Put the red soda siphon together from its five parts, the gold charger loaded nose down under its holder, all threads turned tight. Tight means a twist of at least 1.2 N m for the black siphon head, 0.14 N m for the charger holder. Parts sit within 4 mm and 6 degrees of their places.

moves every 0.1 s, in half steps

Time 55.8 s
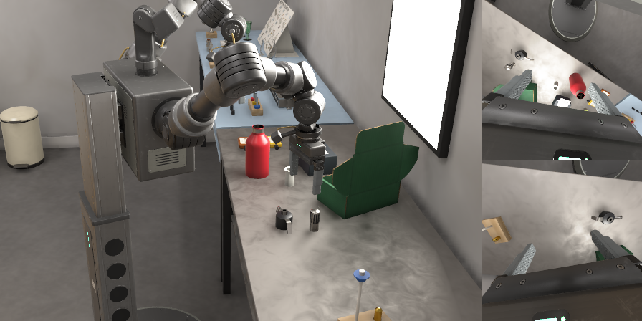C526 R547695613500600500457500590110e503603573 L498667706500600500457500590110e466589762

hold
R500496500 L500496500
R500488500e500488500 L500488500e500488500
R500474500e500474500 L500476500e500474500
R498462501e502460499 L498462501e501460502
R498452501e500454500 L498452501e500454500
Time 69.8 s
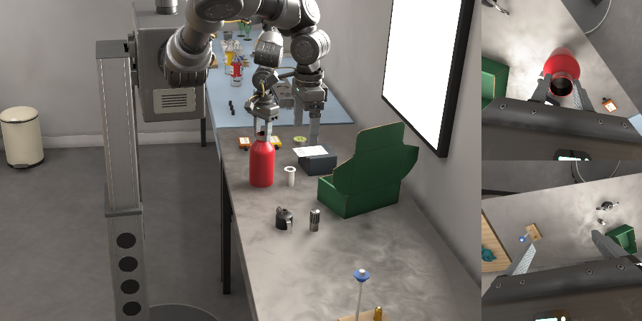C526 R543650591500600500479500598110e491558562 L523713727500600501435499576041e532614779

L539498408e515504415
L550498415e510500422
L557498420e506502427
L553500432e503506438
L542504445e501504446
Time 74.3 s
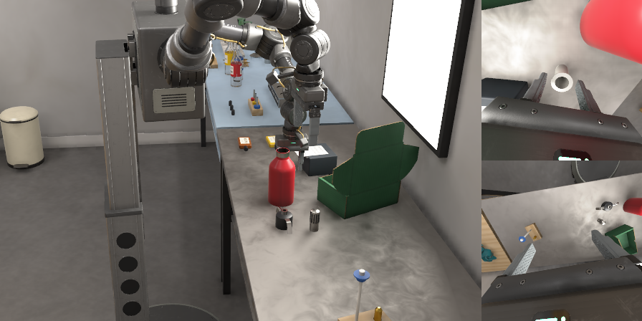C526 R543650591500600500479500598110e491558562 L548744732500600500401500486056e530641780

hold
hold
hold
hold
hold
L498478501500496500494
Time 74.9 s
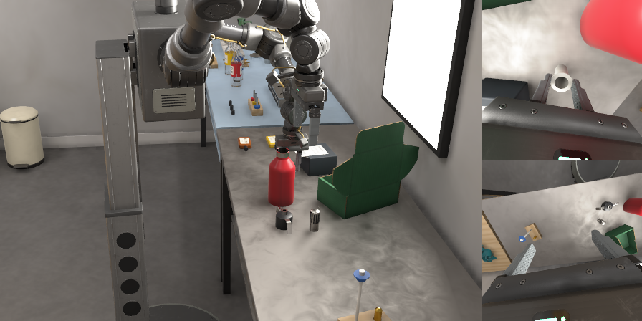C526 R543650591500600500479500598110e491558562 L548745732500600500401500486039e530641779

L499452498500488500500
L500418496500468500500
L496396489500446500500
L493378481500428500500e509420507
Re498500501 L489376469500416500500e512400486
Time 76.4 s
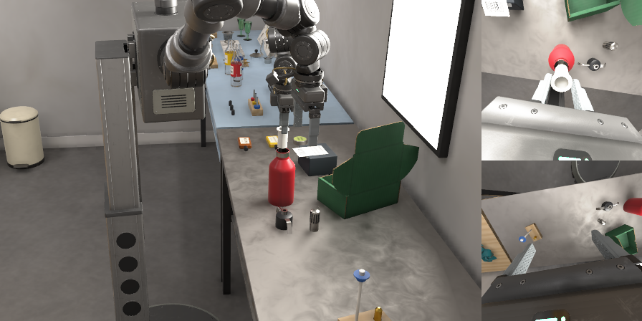C526 R543650591500600500479500598110e491558562 L538694702500600501507501400039e532599757

L500502504498500501500
L498500504
hold
L502502499
L504512500
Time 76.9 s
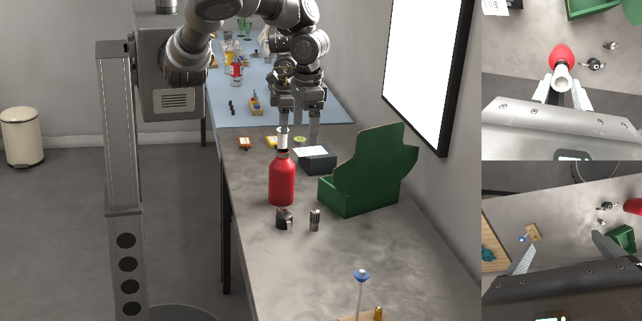C526 R543649591500600500479500598110e491558562 L538694702500600500507500400039e532599758

L505518501
L502520503
L501514502
L498508501
hold
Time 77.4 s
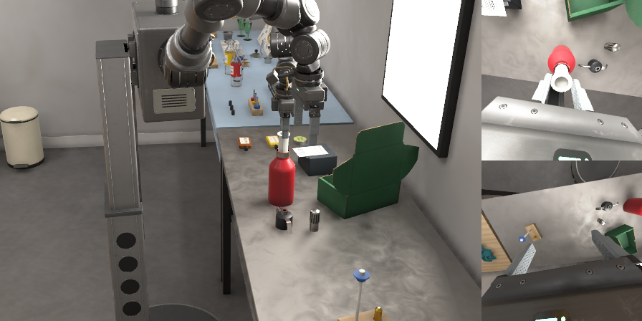C526 R543649591500600500479500598110e491558562 L539698703500600500507500400039e533602757

hold
hold
L501512502
L501526502
L500546500
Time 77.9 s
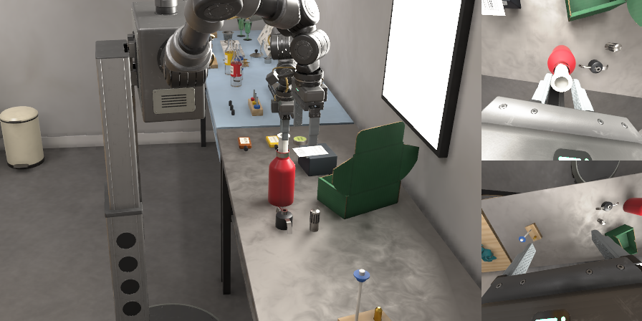C526 R543650591500600500479500598110e491558562 L539700703500600500507500400039e533604757

L500554500
L500550500
L498538501
L500520500
L500508500500500500515
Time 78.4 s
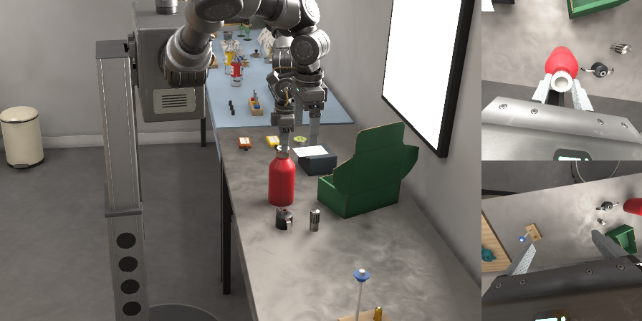C526 R543650591500600500479500598110e491558562 L539711703500600500507500400039e534612756

L500502500
hold
hold
hold
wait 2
R501500497
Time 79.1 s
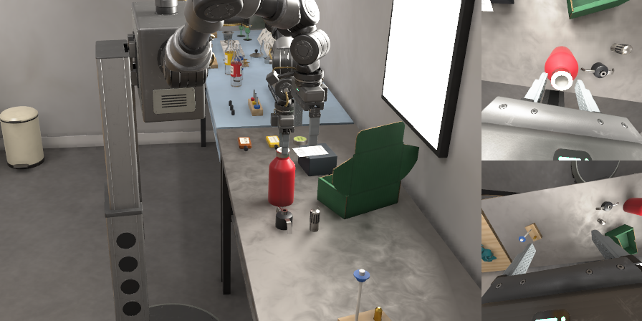C526 R543650591500600500479500598110e491558562 L539711703500600500507500400054e534612756

R502500492502498499500
R506500483502494496500
R506500475504492495500
R507502468506490494500
R510504462507488491500
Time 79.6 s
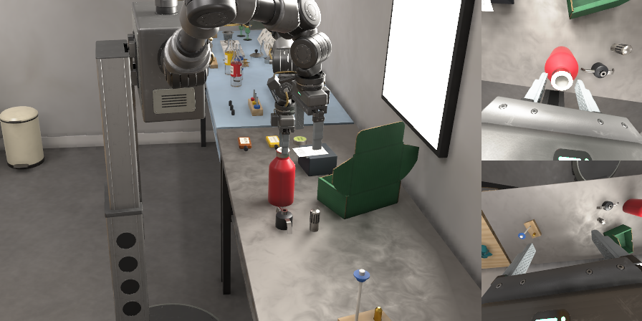C526 R545650586504600504473497596110e488561559 L539711703500600500507500400054e534612756

R511508456508484490500
R510512450507482489500
R509516444507478489500
R508522439506476487500
R507532438506472487500
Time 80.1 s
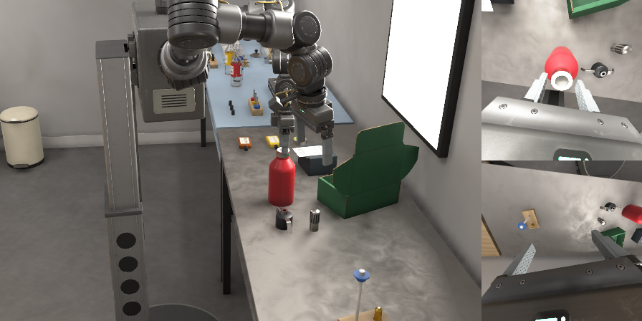C526 R547654572512599512455494589110e480571550 L539711703500600500507500400054e534612756

R507540438506470487500e477560465
R506548439506466487500e481568465
R505556441504464486500e484576465
R505566446502460487500e491576468
R505574453501454486500e497580472
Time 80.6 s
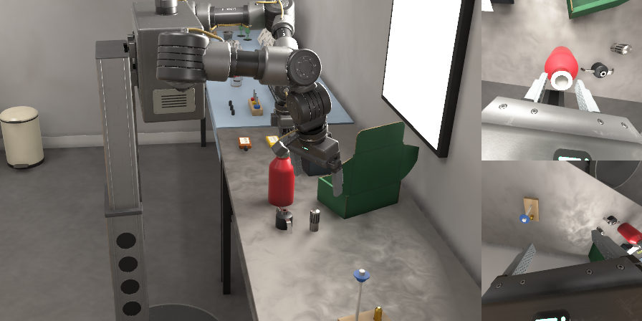C526 R549668558517596522430497571110e475588542 L539711703500600500507500400054e534612756

R507580461501450486500e505580476
R510584469499448487500e512578481
R512586477497446488500e524580486
R513588483495440487500e529576490
R517586490492436486500e540570497
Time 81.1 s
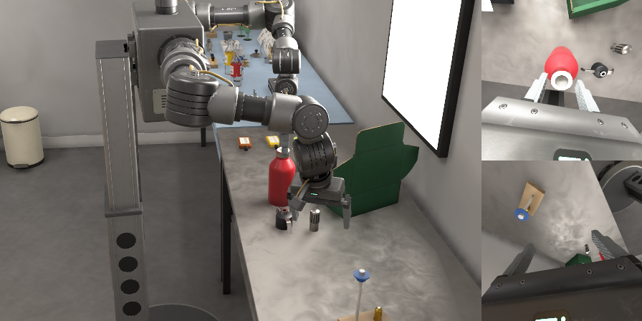C526 R552689551516594529405507531110e479607537 L539711703500600500507500400054e534612756

R519584493490434487500e548562502
R524574497490434487500e554556505
R525566499488434488500e554544510
R528556500488432488500
R527550498487430489500
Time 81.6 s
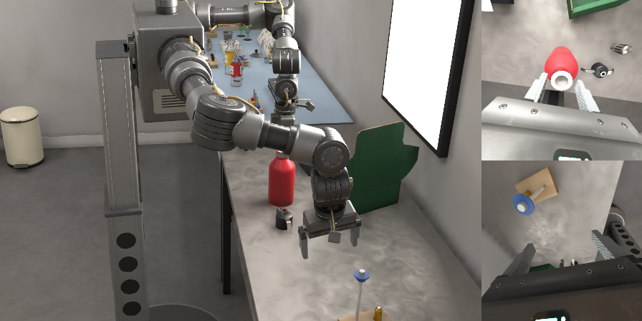C526 R558706550509595529405517473110e492620539 L539711703500600500507500400054e534612756

R531540493485432490500
R532528488483434491500e555518519
R532518483482436492500e555502519
R533506481482440492500e549490520
R532500479483444494500e545486522
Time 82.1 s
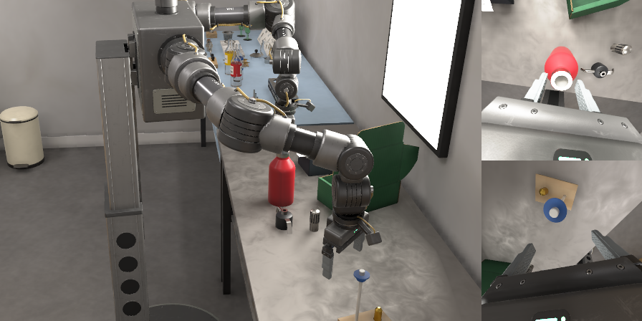C526 R566712547503598518435515426110e506623544 L539711703500600500507500400054e534612756

R528494477484448496500e542486520
R527488475484452496500e534484519
R526484473485456497500e530484519
R523484475486462499500e529486518
R519484477486470499500e522486513
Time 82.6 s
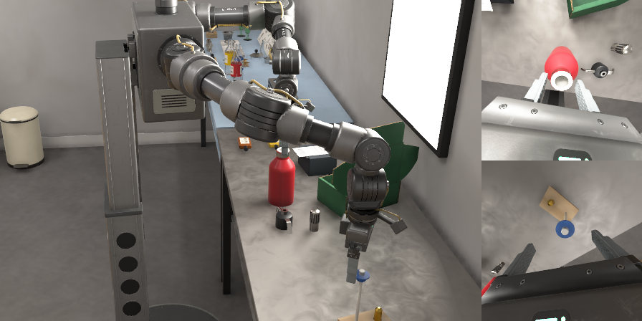C526 R572709540500600506468505405110e516620549 L539711703500600500507500400054e534613756

R514482480488476500500
R511484484493480500500
R507488489496486500500
R503494494
hold
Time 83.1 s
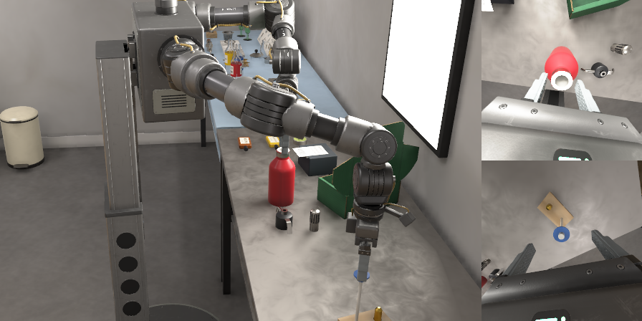C526 R575706537500600501480501402110e518617551 L539711703500600500507500400054e534612756

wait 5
R499498503
hold
hold
hold
R500512500497500499460
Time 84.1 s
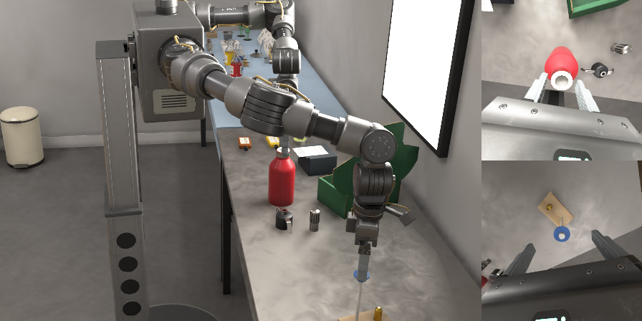C526 R575706537500600501480501402110e518617551 L539711703500600500507500400054e534612756

R502526499497500499460
R502534499498500501460
R502532499500500500460
R500520500500500500460
R500508500500500500467
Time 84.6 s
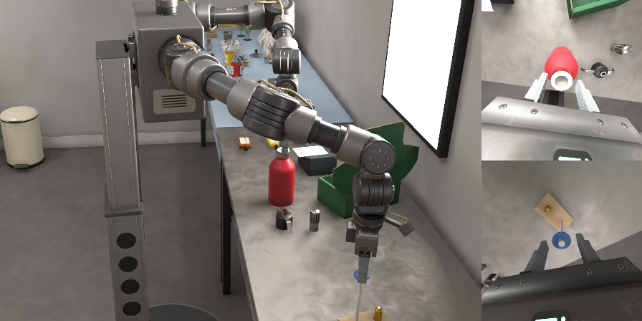C526 R575713537500600499480499402048e520620552 L539711703500600500507500400054e534612756

hold
R498498501500500500467
hold
hold
R500500500
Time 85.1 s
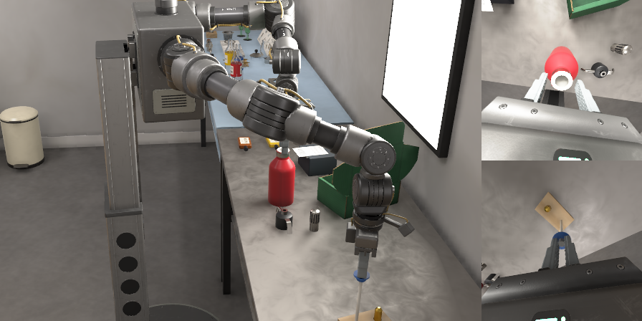C526 R575713537500600500480500402013e520620552 L539711703500600500507500400054e534612756

hold
hold
R500476500 L498478501497496499540
R500450504500498500500 L499456505491490501540
R500426523500494500500 L499438526478474502540
R496420553500488500500 L497440550464460502540
